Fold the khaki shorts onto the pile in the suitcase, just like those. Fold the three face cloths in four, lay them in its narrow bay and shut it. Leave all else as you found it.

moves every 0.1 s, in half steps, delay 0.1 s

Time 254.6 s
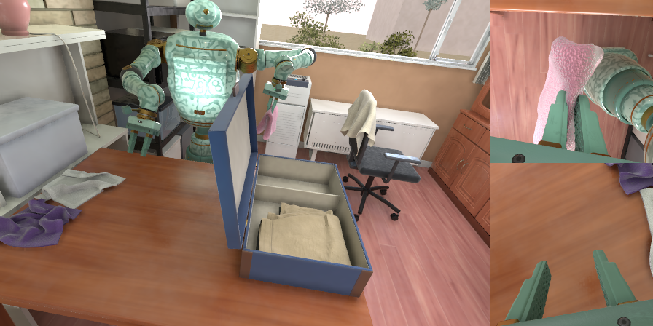C531 R418626450482585450406500534047e390579537 L545609547485599500407486534009e595551608

B510537503
B507527502
B503514501
hold
hold
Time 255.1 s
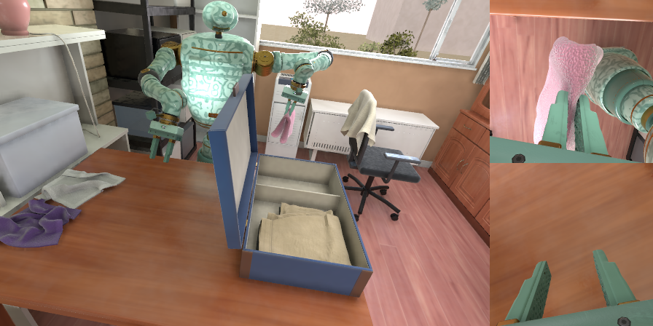C531 R434626445482585450406499533047e402579533 L561610543485599500407485533009e607551605

hold
hold
hold
hold
hold
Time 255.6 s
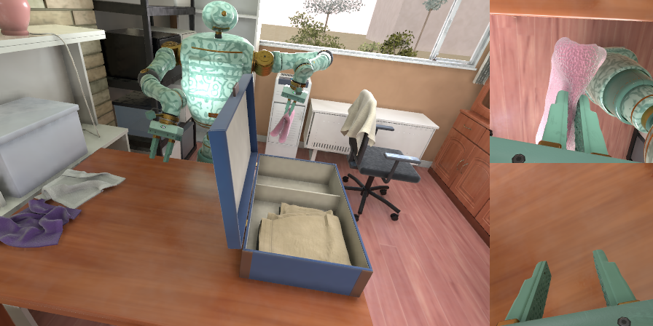C531 R433626445482585450406500533047e402579533 L560609543485599500407486533009e606551605

hold
hold
hold
hold
L497500491500500500500
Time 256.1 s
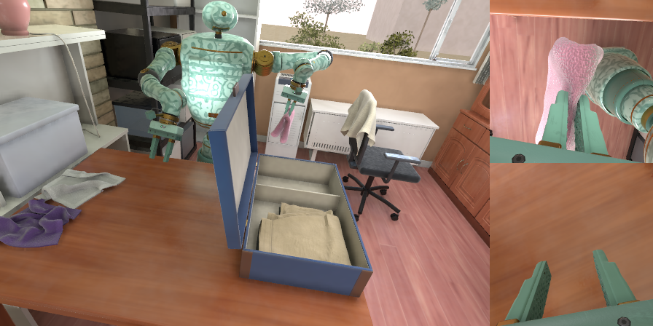C531 R433626445482585450406500533047e402579533 L560609543485599500407486533009e606551605

L497500476500498503500
L493500452500496506500
L490502430500494508500
L488502413498490510500
L485502405497490511500
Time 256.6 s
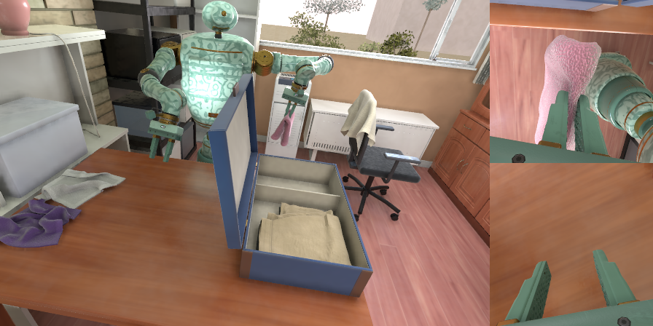C531 R433626445482585450406500533047e402579533 L559610534481598500406482530009e607559596

L485502402497490511500
L487502400500488511500
L487502400498486513500
L485502399497488511500e462534426
L487504403497488511500
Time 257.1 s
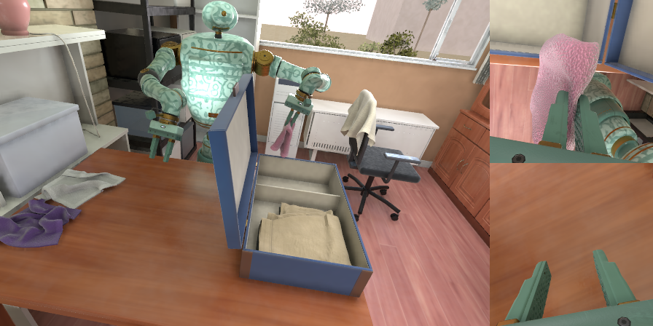C531 R433626445482585450406500533047e402579533 L555611506470595497406471520009e599577571

L484504409498488510500
L479512421498490510500
L477518437497492508500
L472528455497494506500
L467534470497496503500
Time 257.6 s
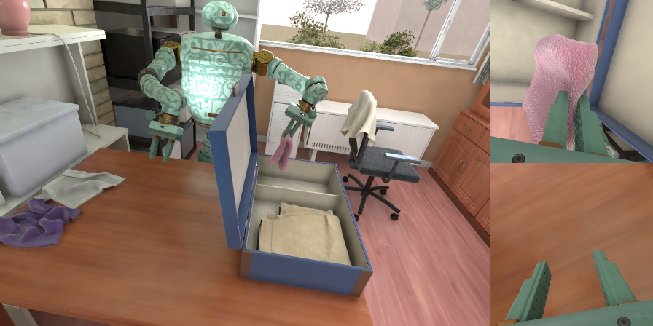C531 R433626445482585450406500533047e402579533 L550614485462592494408463514009e588583556

L461542484
L459546494
L462546500
L466540502
L474528502
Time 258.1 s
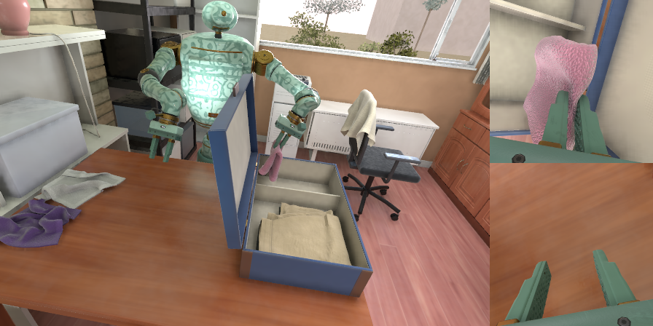C531 R433626445482585450406500533047e402579533 L541625482462592493408463513009e584589554

L483516502
hold
hold
hold
hold
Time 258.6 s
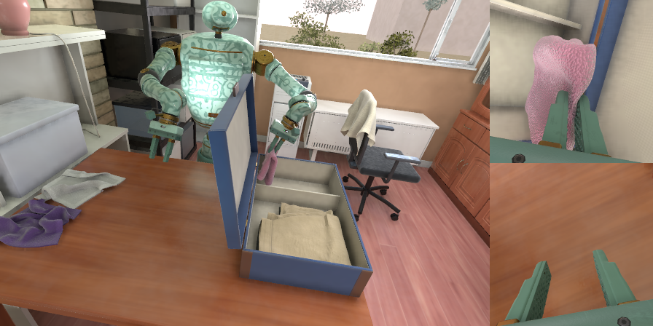C531 R433626445482585450406500533047e402579533 L537629482462592493408463513009e582592554

L499500501501498501500
hold
hold
hold
L499502501
L496510501
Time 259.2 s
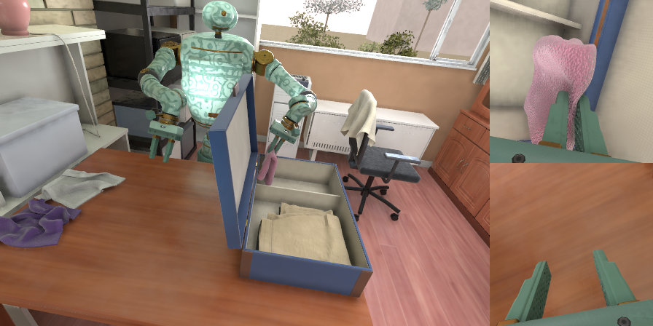C531 R433626445482585450406500533047e402579533 L537629482462592493408463512009e582592554

L491520503
L487530504
L484536504
L486538502
L490538501
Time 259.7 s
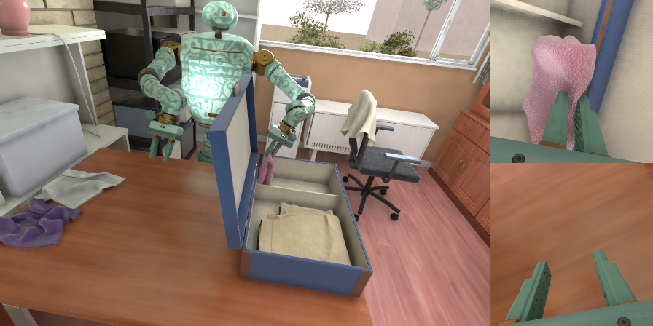C531 R433626445482585450406500533047e402579533 L535636482462592493408463512009e581595554

L496538501
L504534502
L514530501
L524526497
L531526495
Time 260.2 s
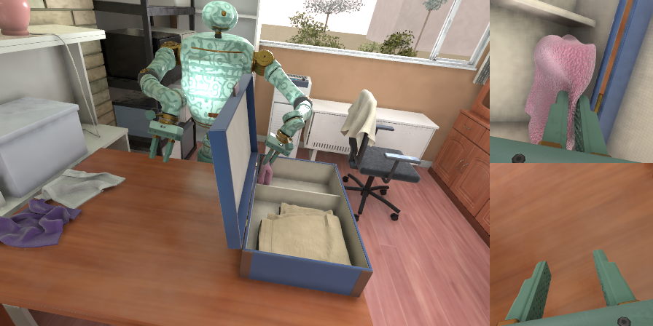C531 R433626445482585450406500533047e402579533 L535646482462592493408463512009e579600556

L534524496
L535524497
L535524497499500499500
L534524496
L534524496500498497500
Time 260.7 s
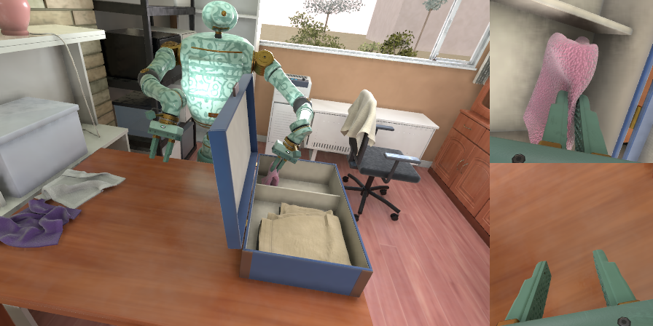C531 R433626445482585450406500533047e402579533 L543652481462592493408463512009e579601557

L534524496500498497500
L530522497
L527522497500500497500
L524522497
L523520498499498499500
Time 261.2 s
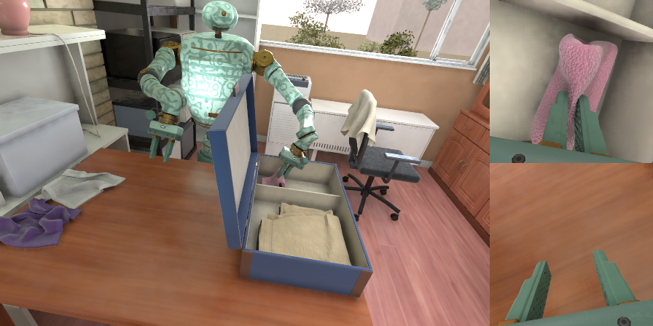C531 R433626445482585450406500533047e402579533 L552659480464593493407464512009e578602557

L523520498499498499500
L520520498
L519518496
L517518498
L517518498
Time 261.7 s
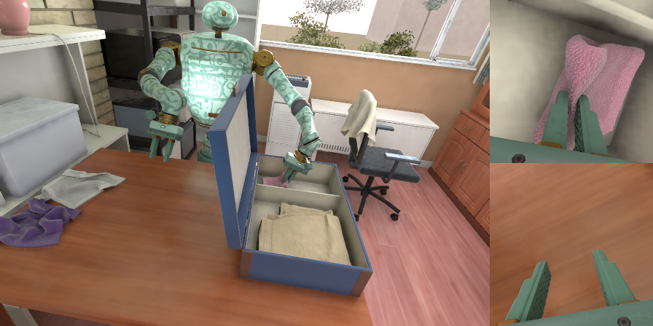C531 R433626445482585450406500533047e402579533 L558665479464593493407465512009e576603556

L516516499
L513510499
L507506499
hold
hold
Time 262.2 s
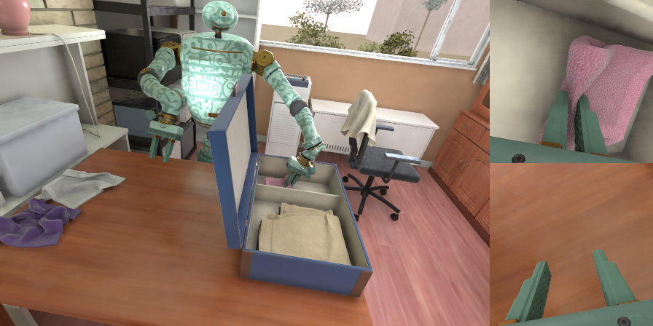C531 R433626445482585450406500533047e402579533 L561669479464593493407465512009e575603555

hold
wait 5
L501498501500500500505
L503498500500500497510
L506498500500500497506
L508496500499500496510
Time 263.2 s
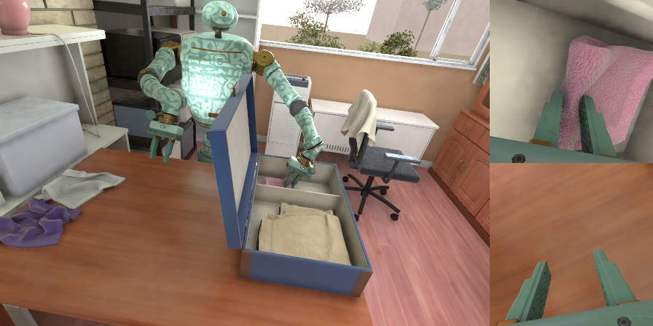C531 R433626445482585450406500533047e402579533 L561669479465594493407466513016e575603554

L511494500499500496500
L511492500499500496516
L511488500500500494500
L511482500500500494505
L508474500499500496500
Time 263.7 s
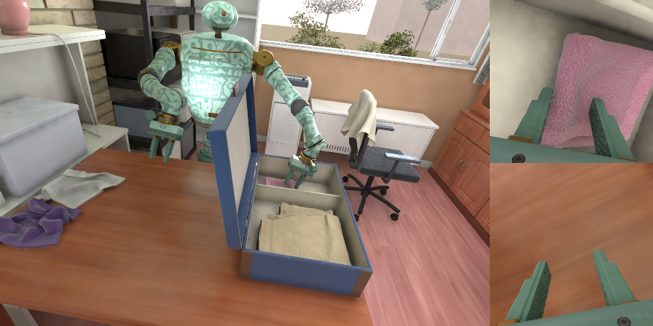C531 R433626445482585450406500533047e402579533 L564666479470595493405471513045e577602555

L508468503497500494504
L505458506497500494500
L503450506497498494505
L497440508497498494500
L492432512497500494506
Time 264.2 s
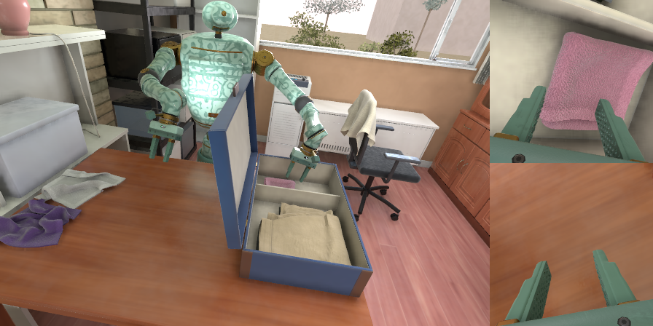C531 R433626445482585450406500533047e402579533 L565655480475596490404477512054e583598559

L488424517497500494500
L487418518496498496504
L485422519497498497500
L485430516497498497500
L490448512497500497500
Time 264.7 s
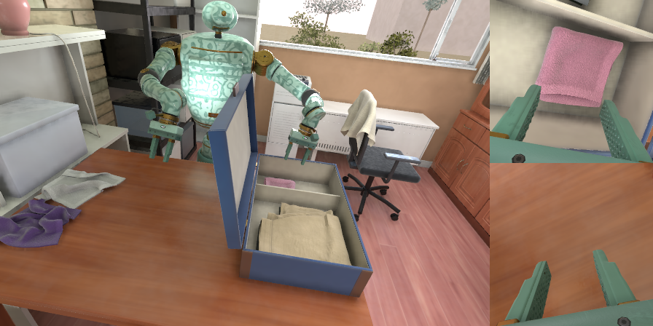C531 R433626445482585450406500533047e402579533 L563636483480597486402481512064e589592562

L494470508
L497486503
hold
hold
hold
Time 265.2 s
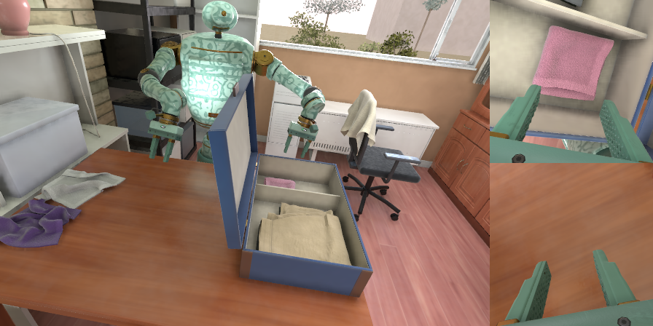C531 R433626445482585450406500533047e402579533 L562631485481597485402483512064e591589563

R498500504 L504498513500496500500
R497504506501502499500 L510498529503494500492
R494510508506502497500 L521498555507490499500
R494514511509502497500 L530498576510484499485
R491516514510502496500 L536500595513480499500
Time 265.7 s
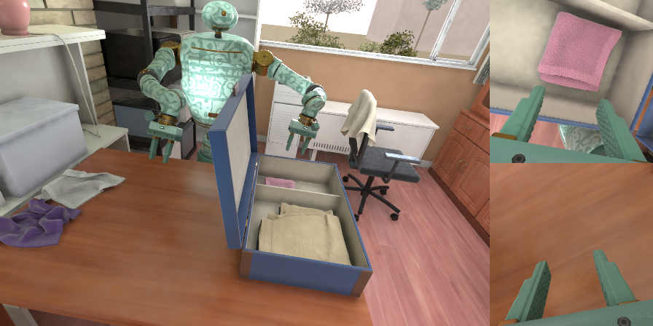C531 R432628447483587453406500535047e401580533 L566630495483598488402483504048e597585571

R490516515512504495500 L539498603516478499500
R488518517512504495500 L540498608516478499500
R491520517510504496500 L543498608516478499500
R488520517510504496500 L541498606516478499500
R488520517512504495500 L536498603516478499500
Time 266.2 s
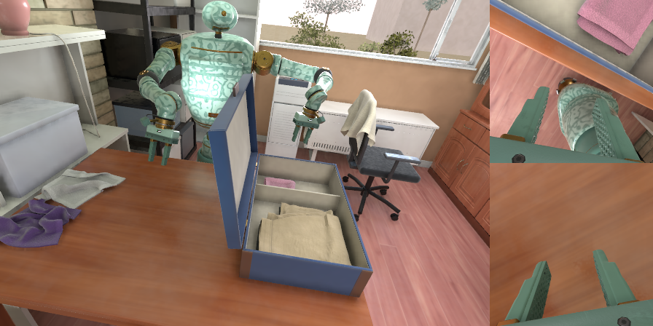C531 R429634451485591463407500538047e400581533 L576631522485599497403485482048e606564592

R488518514510504496500 L509500590516480499500
R491516514510504496500 L482504572514480501500
R491516511510502496500 L446510550513482499500
R493514510509502497500 L417512534513484499500
R494514511509502497500 L399514523511484500500
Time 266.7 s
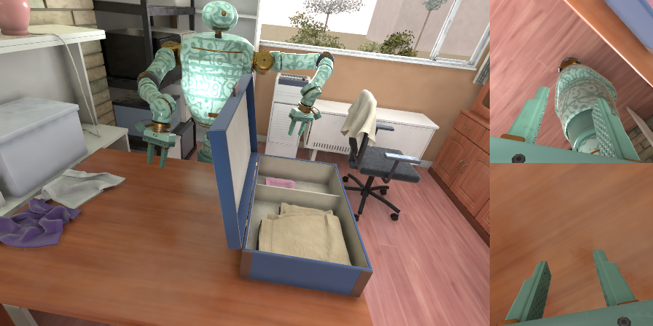C531 R427638454487595472408499540047e401582534 L567632538486599506408489464048e607556597

R492514512507504496500 L393514520511484500500
R492514512507504496500 L393514517510484499500
R491512511509502497500 L390514517510482499500e477604440
R493512510509502497500 L393514517510482499500
R493512510507502496500 L393514517511484500500
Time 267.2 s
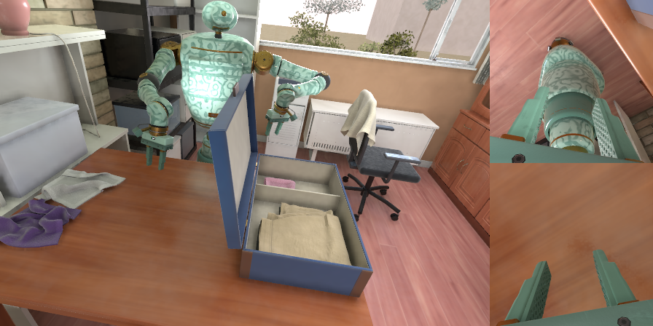C531 R425642457489597479410499543047e401583534 L539636542486598512414493449048e602581583

R494514511507502496500 L393514520511484500500
R492512512507504496500 L393514520511484500500
R494512511507504499500 L402512518510484499500
R493510510507502499500 L413510515508486500500
R496508507 L436508510506490500500
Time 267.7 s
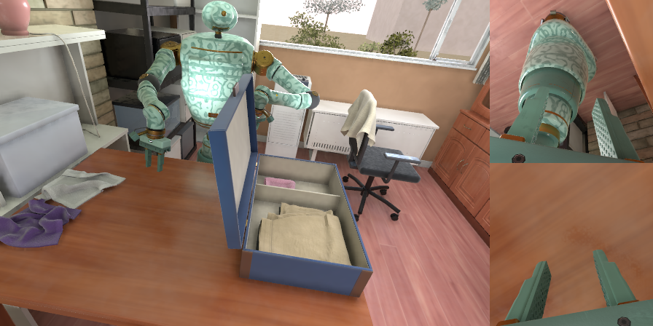C531 R423646459491599486411498545047e401584534 L512640546484597519421499438048e587597564

R498504504503500497500 L460504507504494499500
L483500505503496500500
L494500503
R501498501
hold
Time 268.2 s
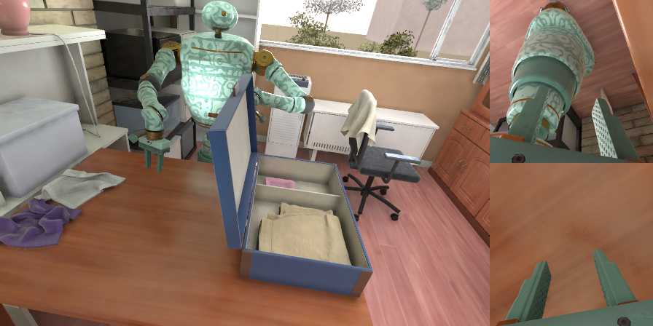C531 R423646460492599487411498545047e402584534 L507641547483597520423500436048e583600561

hold
L494498500499496501500
L487498498499490501500
L475498496500480503500
L463498493500472503500
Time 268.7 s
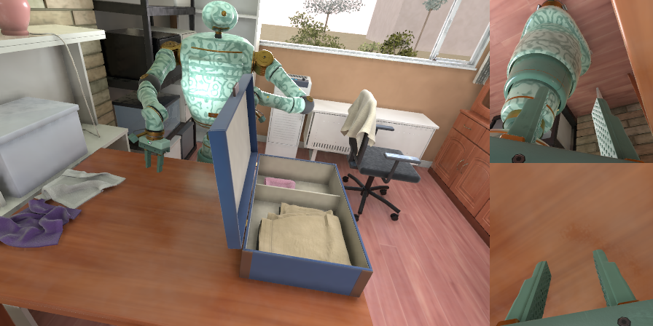C531 R423646460492599487411498545047e402584534 L505640546482596519427499432048e583600561

L454496491500468503500
L449496490498464504500
L449496490500462506500
L449496490500462506500
L449496490498462504500
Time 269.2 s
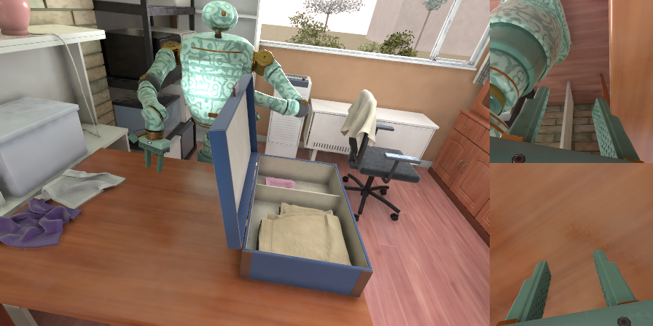C531 R423646460492599487411498545047e402584534 L491639543472596510455497411048e575604555

L449496490498462504500e462522486
L449496490500462506500
L449496490500462506500
L449496490498462504500
L449496490498464504500
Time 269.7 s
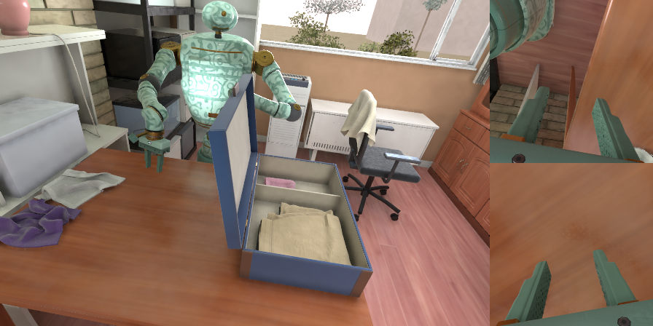C531 R423646460492599487411498545047e402585534 L478639540467594499489495401048e565608551

L449496490500462506500
L451496488500462506500
L452496490498462504500
L452496490500462503500
L452496490501462504500e447512490
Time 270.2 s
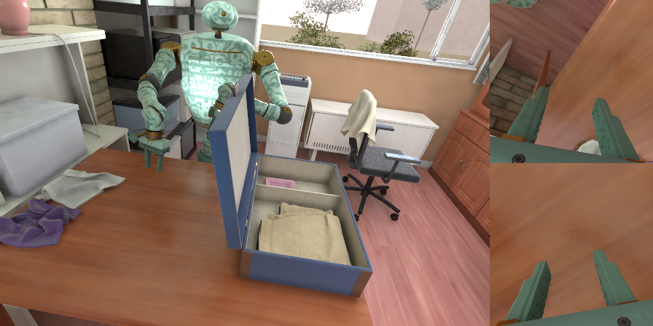C531 R423646460492599487411498545047e402585534 L466638537466593487520494402048e555610547

L451496488500462506500
L452496490498462504500
L454494488498462504500
L452496490498462504500
L452496490498462504500
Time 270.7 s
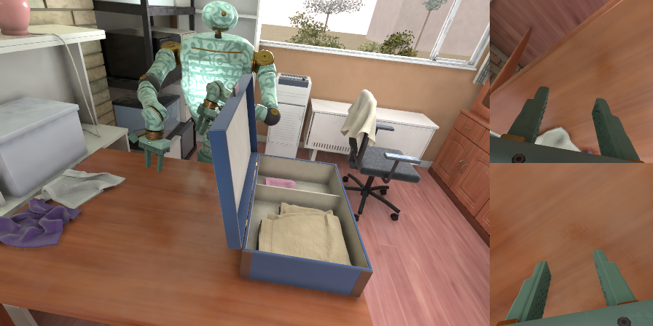C531 R423646460492599487411498545047e402585534 L452637533469591474556495417048e538612543

L452496487498462504500
L454498486500464506500
L454508480500466506500
L454518474498468504500
L455530463500472503500
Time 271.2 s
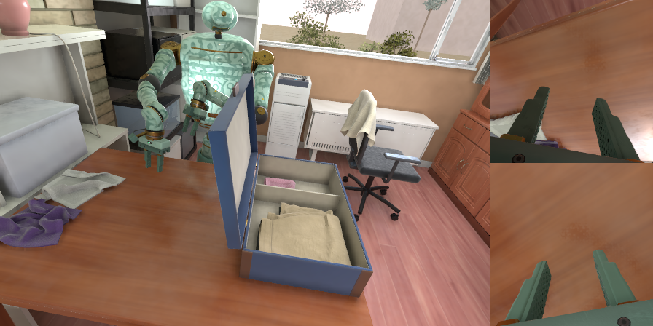C531 R423646460492599487411498545047e402585534 L439638528476590464580497440048e522612543

L455540454500474503500
L454552442498478504500
L456560435498482504500
L460562436498484504500
L465556442498486504500
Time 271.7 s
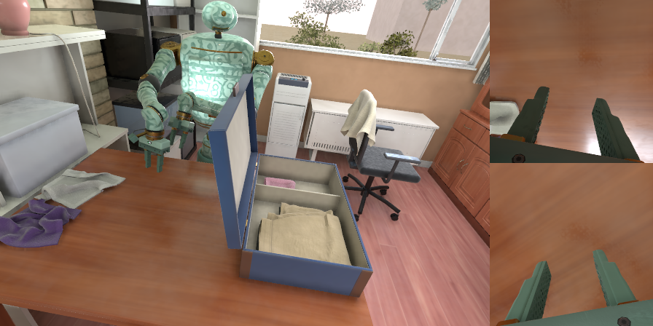C531 R423646460492599487411498545047e401585534 L428652513481590460590499457048e510612545

L475542458497490503500
L485526473499494501500
L493510487
L499502496
hold
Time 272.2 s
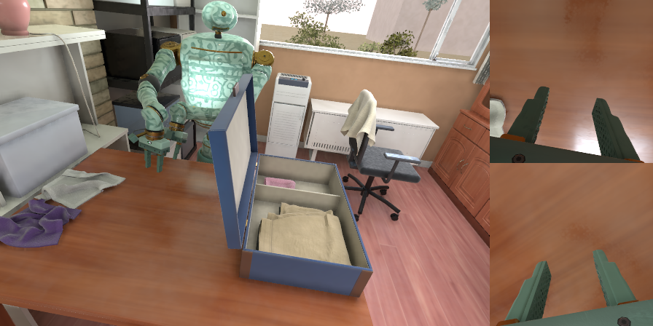C531 R423646460492599487411498545047e401585534 L424658506483589458592500462048e505611546

hold
B501498500
B504491501
B509481503
B513471505
B517463506
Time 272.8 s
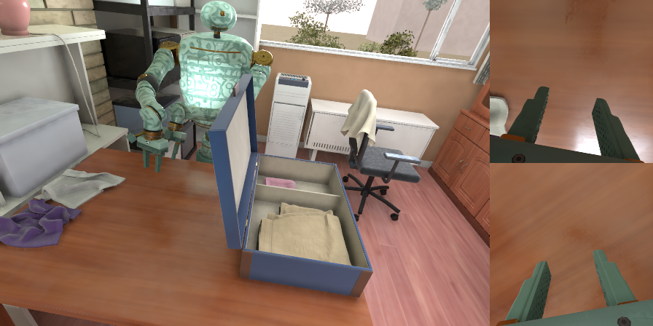C531 R420646458492599487410498545047e398585532 L421658505482589458592500462048e502611545

B520457506
B522453507
B523450508
B523450508
B523452507
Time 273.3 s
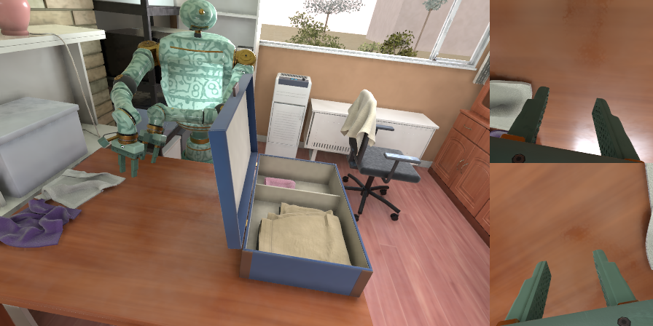C531 R398646446492599487409498542047e372585518 L398658493484589458594500465048e475611534

B521456506
B518461506
B514469505
B510478503
B506488502
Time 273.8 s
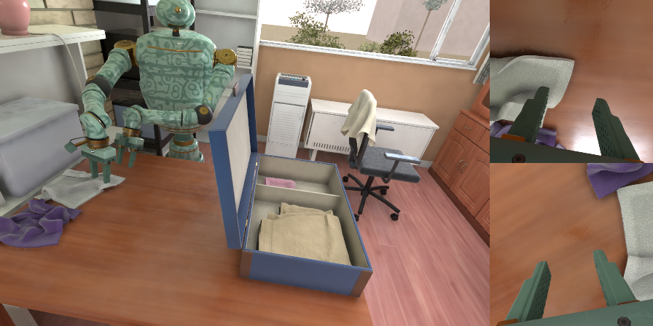C531 R381646436493599487408499540047e357585510 L381659483485589458594500466048e460611527

hold
hold
hold
hold
hold
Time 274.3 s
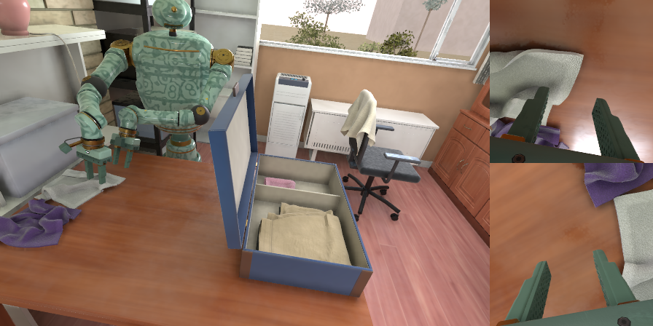C531 R380646435493599487408498540047e354585508 L379658481485589457594500467048e457611526

hold
hold
hold
Re506510503
R500498500e511520506
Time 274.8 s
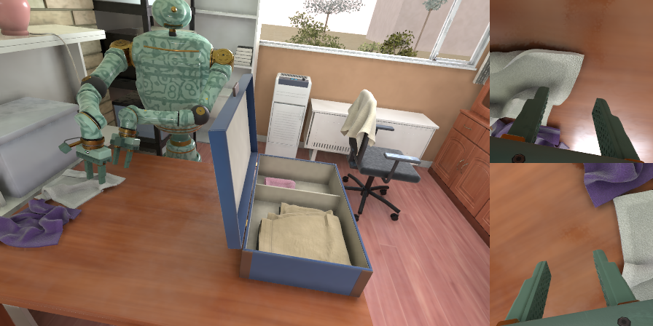C531 R379646435493599487408498540047e355585508 L378658481485589457594500467048e457611526

Re514524506
R500498500e515522508
Re518520508
Re521518508
R500498500499500501500e521518508
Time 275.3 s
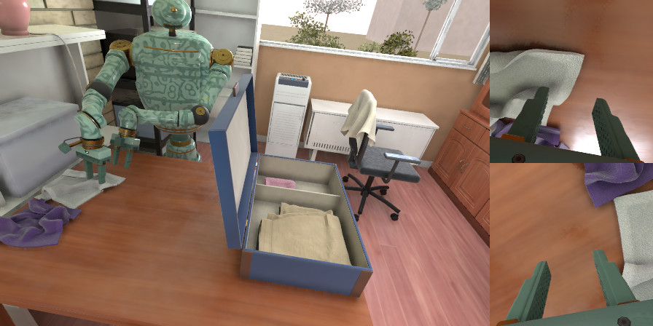C531 R380646435493599487408499540047e359591510 L378658481485589457594500467048e457611526

Re521516508
Re522514506
hold
R499500501
hold
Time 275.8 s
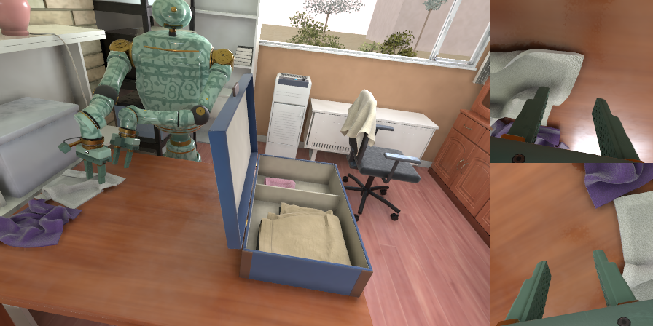C531 R380646435493599487408498540047e363593511 L379658481485589457594500467048e457611526

hold
hold
R496504501 L500500500
R486510502499500501500 L500502500
R473522503497498503500 L497506500501498501500
R462530506496498504500 L496510498500498503500
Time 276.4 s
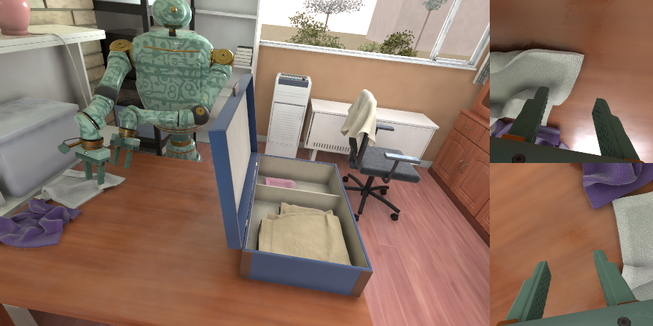C531 R378648435492599486408498540047e361596512 L378659481485589457594500467048e457611526

R454538507496498504500 L494512497500498503500
R449542507494498505500 L494514497500496503500
R449544507494498505500 L494514497
R447546508494496505500 L494514497500498503500
R449544507494496505500 L494514497500498503500
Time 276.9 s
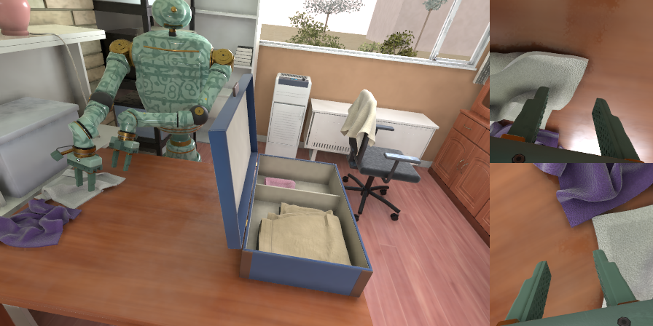C531 R365659436488598482407496538047e352604517 L377662480484589457595502469048e455612527

R453542508496498504500 L496516498500496503500
R460540507496498504500 L496520498
R469540505 L496522498501498501500
R477538502497500503500 L499524499
R486536502 L500528500
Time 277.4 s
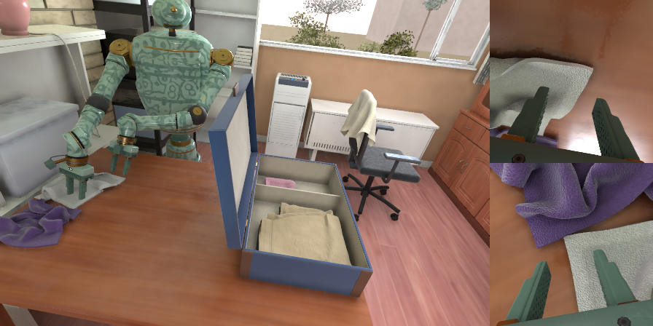C531 R354670437485596478407494536047e347608520 L376668479483589458596504472048e453613528

R493532504 L500528500
R496526501 L501526501
R500518500 L500518503
R500510500 L499510501
R501504501 L500504500
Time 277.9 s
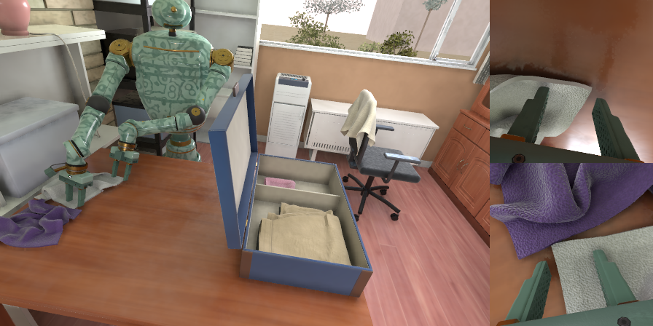C531 R353677438485596478407493536047e348608519 L376674479483589458596504472048e452613530

hold
hold
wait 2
R499500501 L500500500
R499502499 L500502500
R499504499 L500502500
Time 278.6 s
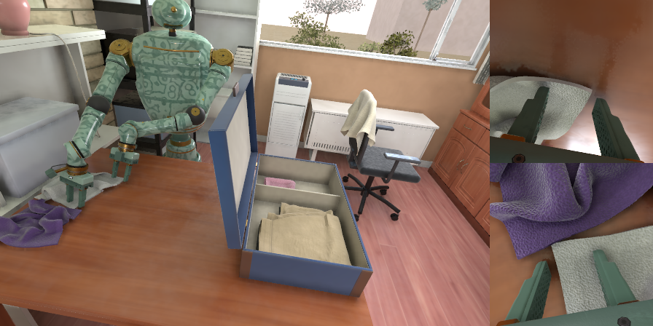C531 R353678438485596477407494536047e349608519 L376675479483589458596504472048e452613530

L500502500
R500502500 L500502500
R499504499 L500502500
L499502499
L499504499
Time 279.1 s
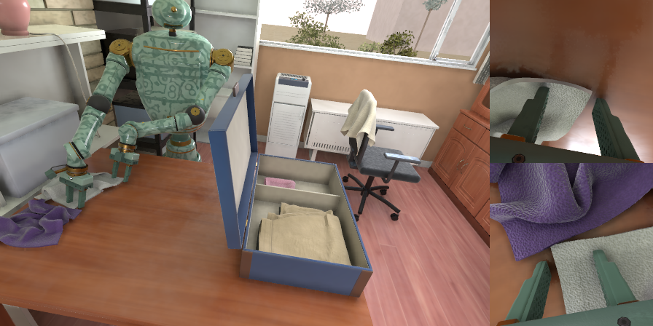C531 R352678437485596478407493536047e349607519 L376675479483589457596504472048e451613530

hold
hold
R497504500500500500495 L497502500500500503495
R493504501 L494502500
R491504503500500503495 L493504501500500503495
